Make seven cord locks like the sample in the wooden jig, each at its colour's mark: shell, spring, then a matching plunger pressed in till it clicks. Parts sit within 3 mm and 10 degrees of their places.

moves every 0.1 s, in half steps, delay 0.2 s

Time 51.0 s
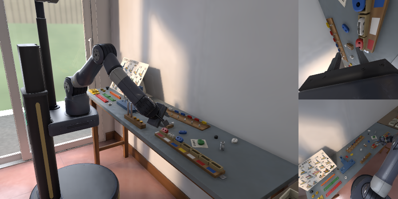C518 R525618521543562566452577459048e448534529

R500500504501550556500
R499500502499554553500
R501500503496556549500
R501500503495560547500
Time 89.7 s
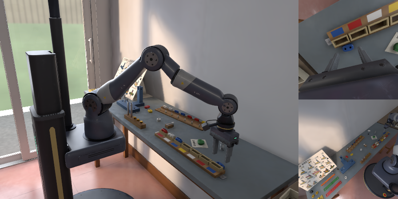C518 R578628454500600500454500589059e508531481

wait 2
R497514501
R498528499
R500536500
R500532500
R500526500
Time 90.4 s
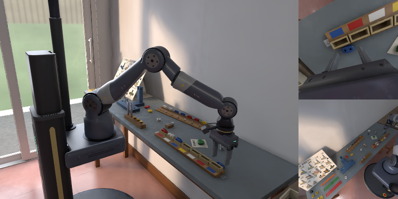C518 R578632454500600500454500589059e509533481

R498516499
R497510501
R497504501
hold
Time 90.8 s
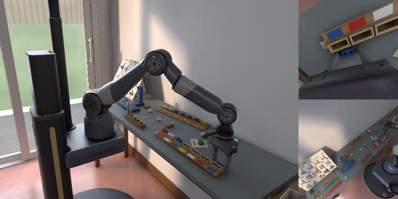C518 R578638454500600500454500589059e511535480

R500500500
R500500500500500500480
hold
hold
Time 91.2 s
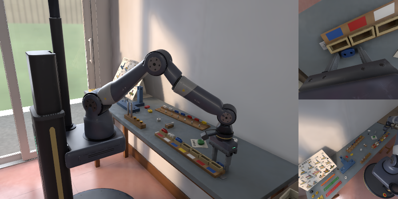C518 R578638454500600500454500589059e511536480

hold
hold
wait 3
R497480501
R504466500498506499500
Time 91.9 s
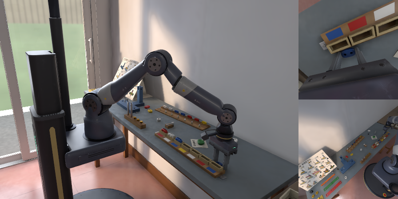C518 R578638454500600500454500589042e511536480

R539466493498532499500
R569480487500554500500
R552502490500542500500
R518518495500516500500
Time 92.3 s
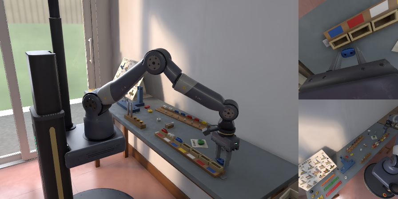C518 R582633453500600499463501593042e512536480

R501514498500504500500
hold
hold
hold
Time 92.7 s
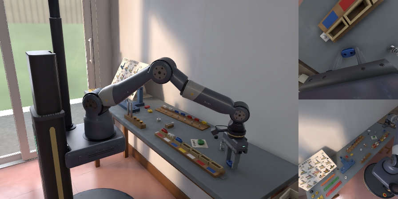C518 R589635452500600499482500598042e516544479

hold
R499504502
R499510502
R497512501
R497510501
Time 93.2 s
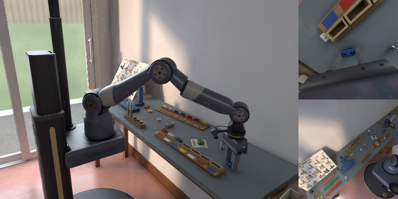C518 R589636452500600499482501598042e516544479

hold
R500502500500500500518
hold
hold
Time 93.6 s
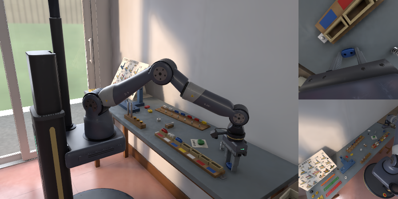C518 R589638452500600499482501598042e517545479

R497498501
hold
hold
hold
R500486500501494498500
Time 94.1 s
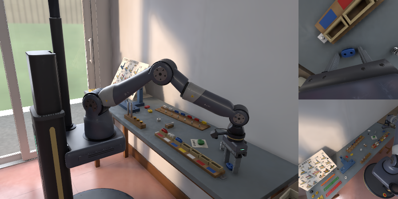C518 R589638452500600499482501598060e517545479

R498476499502484496500
R497478501504460493500
R497488501503438490500
R497490501502428487500
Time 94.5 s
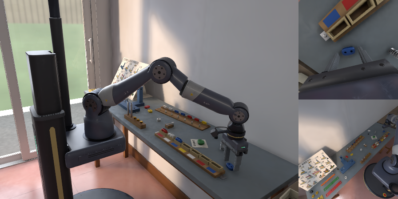C518 R589635452501600500473500596060e516543479

R497492501503426486500
R497490501500426487500
R496490500498426486500
R496490500497426483500
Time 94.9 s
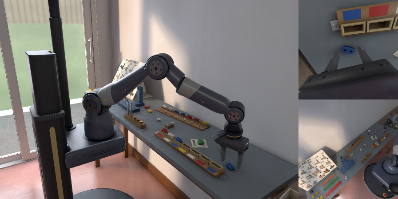C518 R588633452510599505427504568060e513539478

R496488498494426481500
R497490501491428482500
R497490501488428483500
R496490500486428482500
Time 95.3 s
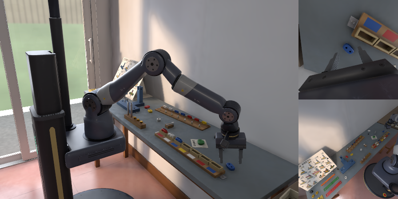C518 R588631452518598509403517519060e510535477

R496488500486430480500
R498488499483428480500
R497488501480430481500
R497488501478430480500
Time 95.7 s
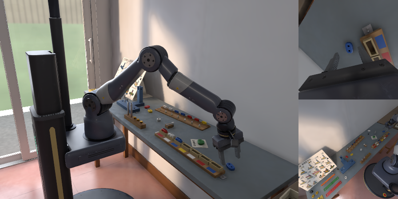C518 R587629452527596510411529465060e506531477

R496490500478430480500
R496490498476432481500
R496490498472432480500
R497490501469432481500
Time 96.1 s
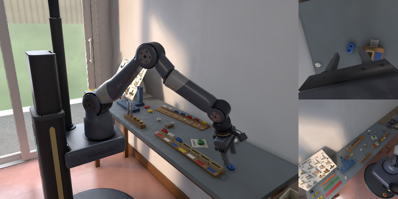C518 R587628452535593511446530421060e503528476

R497490501469434482500
R497492501469438482500
R497496501471448486500
R499504502480464490500
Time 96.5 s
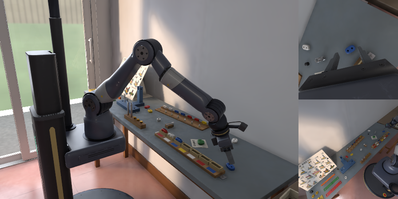C518 R587626451543590510495513401060e500525477

R499512502489482495500
R498510499495494497500
R497502501498498499500
hold
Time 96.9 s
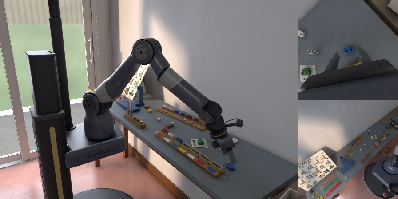C518 R587627451547588508518499402060e500524477

hold
hold
hold
R500498500
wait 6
R499524502
R499546502500502500500
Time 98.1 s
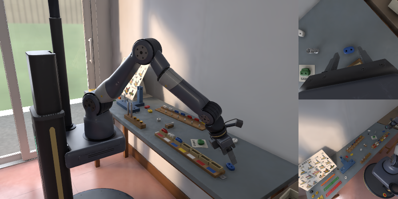C518 R587627451547588508518499402060e500525477

R499544502
R499526502
R499518502
R500510500
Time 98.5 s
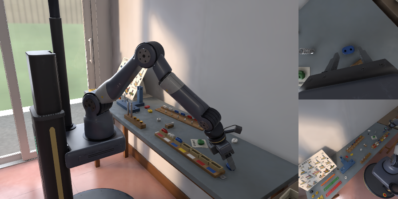C518 R587634452547588508518499402060e503528476

R500504500500502500500
hold
hold
R497498501500500500479
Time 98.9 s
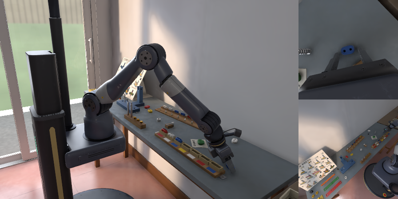C518 R587637452547588508517499401060e504529475

hold
hold
R500498500
hold
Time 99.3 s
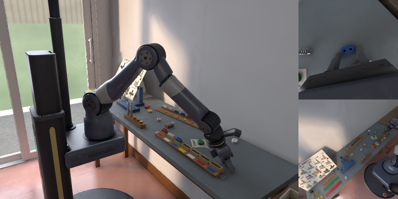C518 R587637452547588508517500401045e504529475

hold
hold
R497482501
R497464501504504500500
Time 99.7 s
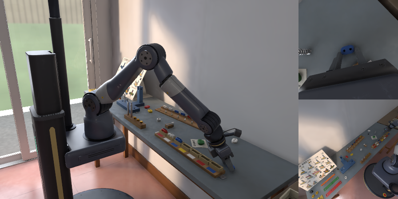C518 R587637452547588508517500401042e504529475

R496458500521524503500
R495464497537546507500
R490470497545556509500
R487474496548560510500
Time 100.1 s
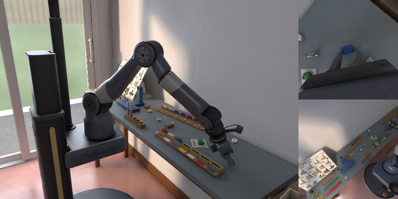C518 R586631452546588511504510401042e501527476

R484480497548558510500
R484484497550558511500
R484488497549558513500
R483490494549558513500
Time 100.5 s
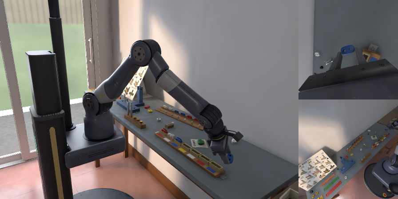C518 R583626451547585522461543418042e499525473

R482490496551556514500
R482490496551554514500
R482492496551554514500
R482494496551554514500
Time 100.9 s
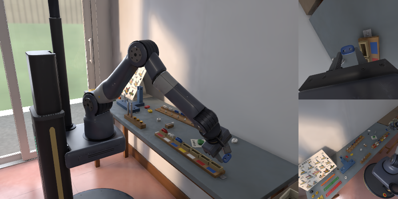C518 R580623450550580533429560463042e496526469

R482494496553552515500
R482494496556552514500
R482494496556552514500
R484496497555548516500
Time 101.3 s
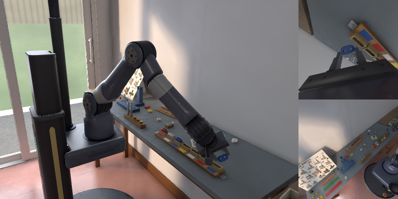C518 R576622448557570542419555519042e494526465

R484496497557546515500
R486498497557546515500
R487498498556542514500
R492502498548536510500
